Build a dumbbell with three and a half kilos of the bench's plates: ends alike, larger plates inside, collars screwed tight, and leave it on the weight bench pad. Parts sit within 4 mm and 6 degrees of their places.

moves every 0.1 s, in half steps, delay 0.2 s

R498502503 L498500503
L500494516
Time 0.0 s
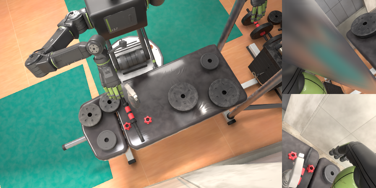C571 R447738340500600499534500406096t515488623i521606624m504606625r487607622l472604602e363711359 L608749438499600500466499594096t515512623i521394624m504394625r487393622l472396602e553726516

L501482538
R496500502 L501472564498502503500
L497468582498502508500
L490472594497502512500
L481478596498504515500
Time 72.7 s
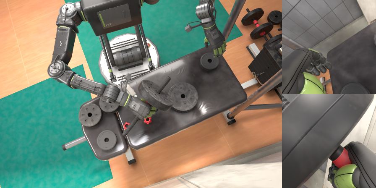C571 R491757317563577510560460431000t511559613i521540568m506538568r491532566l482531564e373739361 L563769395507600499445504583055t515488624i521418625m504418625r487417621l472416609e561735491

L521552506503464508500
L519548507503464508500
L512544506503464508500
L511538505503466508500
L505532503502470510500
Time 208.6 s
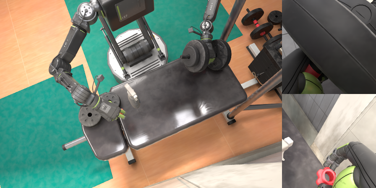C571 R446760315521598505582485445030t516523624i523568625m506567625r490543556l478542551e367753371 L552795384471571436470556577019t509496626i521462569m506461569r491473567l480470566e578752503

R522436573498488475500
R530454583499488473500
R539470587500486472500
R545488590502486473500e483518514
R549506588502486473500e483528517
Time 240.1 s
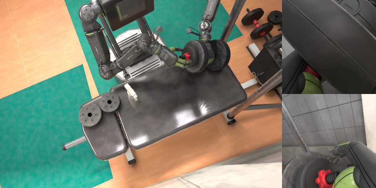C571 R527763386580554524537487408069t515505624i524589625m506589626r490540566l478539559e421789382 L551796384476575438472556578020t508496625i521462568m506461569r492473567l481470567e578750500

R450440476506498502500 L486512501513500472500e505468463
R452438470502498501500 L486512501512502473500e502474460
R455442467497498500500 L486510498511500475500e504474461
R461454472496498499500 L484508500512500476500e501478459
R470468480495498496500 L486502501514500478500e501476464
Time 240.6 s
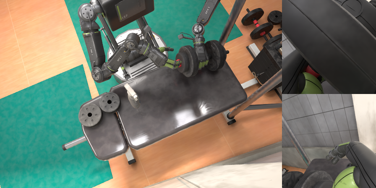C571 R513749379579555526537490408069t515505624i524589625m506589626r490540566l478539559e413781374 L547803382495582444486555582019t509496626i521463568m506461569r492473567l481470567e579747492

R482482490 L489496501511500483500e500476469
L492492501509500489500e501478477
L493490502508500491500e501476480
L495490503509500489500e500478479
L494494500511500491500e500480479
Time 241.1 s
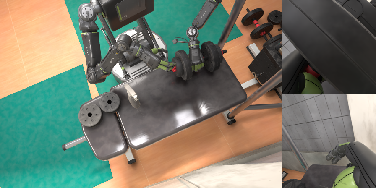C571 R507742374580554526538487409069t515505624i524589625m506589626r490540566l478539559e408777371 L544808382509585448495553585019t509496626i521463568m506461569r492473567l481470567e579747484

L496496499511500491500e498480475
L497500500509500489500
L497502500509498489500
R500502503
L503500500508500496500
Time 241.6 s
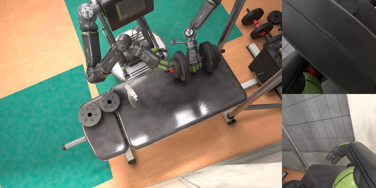C571 R506742374580554526538487409069t515505624i524589625m506589626r490540566l478539559e408777371 L543808382516585450499551586017t506494625i521462568m506461570r492473569l481470568e578747481

hold
hold
hold
hold
L507512498503500500500t503501501i500499495m500500498r500500498l502500497
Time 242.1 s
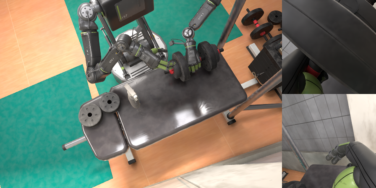C571 R506742374580554526538487409069t515505624i524589625m506589626r490540566l478539559e408777371 L542809382519585451500549587017t504494625i521462569m506461570r492473569l481470568e578746479

Lt501500500i500500498m500500499r500500499l500500499
Lt501503500i500499500m500499500r500499501l499499501
L505510504506502500500t501506500i500499501m500498501r499498502
Lt501507500i500499501m500498501l499499501
L503510505i500499500r499498501l499498501
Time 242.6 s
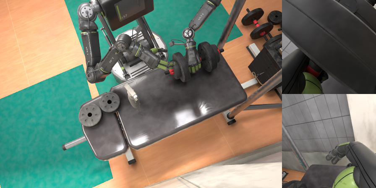C571 R506742374580554526538487409069t515505624i524589625m506589626r490540566l478539559e408777371 L543809381519585451500550586016t503492625i521462570m506461571r492473570l481470569e578747478

Lt504511499i500498519m499493521r498489522l498494516e500492494
Lt508516498i501470549m499468546r497466543l495466537
Lt509520497i500462548m499459546r497453542l496451536
Lt510520496i500468527m499469525r498462524l496457520
Lt511520496i500485506r500482506l498483503
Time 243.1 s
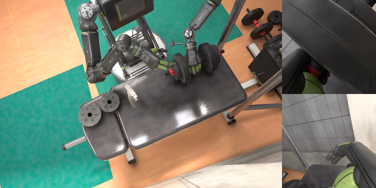C571 R506742374580554526538487409069t515505624i524589625m506589626r490540566l478539559e408777371 L543808380519585452501549587026t506496626i521458596m505453596r490461596l479461591e578746478

Lt511518495i500497501m499500500r500494501l500496499
Lt511517495i500499500m500501500
Lt511516495
hold
Lt510514495
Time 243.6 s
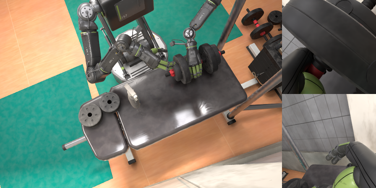C571 R506742374580554526538487409069t515505624i524589625m506589626r490540566l478539559e408777371 L543807380520585452501549587068t511506624i521425623m504423621r488422619l474420611e578745478

L497522513
L492506522t509511496
L489486532t508509497
L489466535t505503499
L488452537t495491504i500494502m500495502r500495501l499495499e506470531
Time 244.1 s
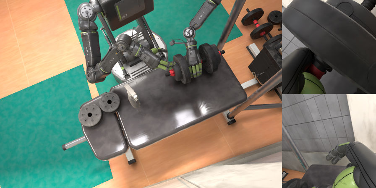C571 R506742374580554526538487409069t515505624i524589625m506589626r490540566l478539559e408777371 L543807382519586453501548588075t518514622i521425623m504423621r488422619l474419611e578744479

L488450537t493487504i500490502m500491503r500492502l499494499e506468531
Re501500498 L490450534t494485503i500489502m500491503r500491502l499494499e503472534
L501446524500502506500t497487501i500492500m500493501r500494501l499495499e501468540
L511438509502504510500t499490500m500496501r500496500l500496499
L526430491505502509500l500497499
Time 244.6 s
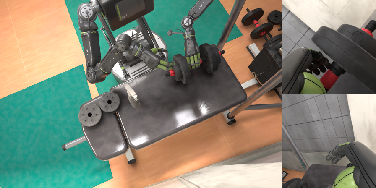C571 R506742374580554526538487409069t515505624i524589625m506589626r490540566l478539559e408777371 L540794391519586453501548588075t516506624i521416625m504415624r488414621l473413610e580738488

L536424476504502508500t500498500i500499500
L538420467502502507500
L535418467r500499500
L524418468500500500500i500499500e489442485
L510424472498498496500e488444480
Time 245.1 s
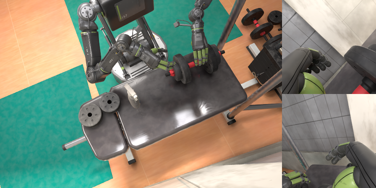C571 R506742374580554526538487409069t515505624i524589625m506589626r490540566l478539559e408777371 L546774387510588454499546589070t515496624i521411625m504411625r488411621l473408608e579727495

L489446485496496489500
L472472500494496485500
L475490505
L492500504498498496500
L500502503
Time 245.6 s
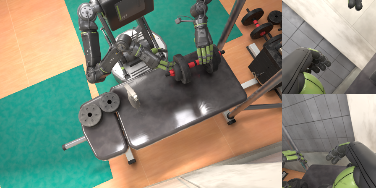C571 R506742374580554526538487409069t515505624i524589625m506589626r490540566l478539559e408777371 L546757381517587453501548588071t515496624i521410625m504411625r488410621l473408608e576716491

hold
hold
hold
hold
hold
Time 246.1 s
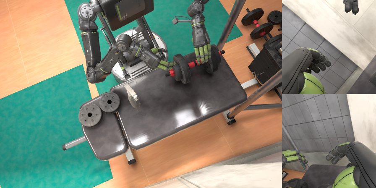C571 R506742374580554526538487409069t515505624i524589625m506589626r490540566l478539559e408777371 L545757381519586452501548588071t515496624i521410625m504411625r488410621l473408608e576716490

hold
hold
hold
hold
hold
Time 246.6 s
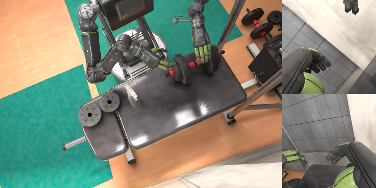C571 R506742374580554526538487409069t515505624i524589625m506589626r490540566l478539559e408777371 L545757381519586452501548588071t515496624i521410625m504411625r488410621l473408608e576716490

done
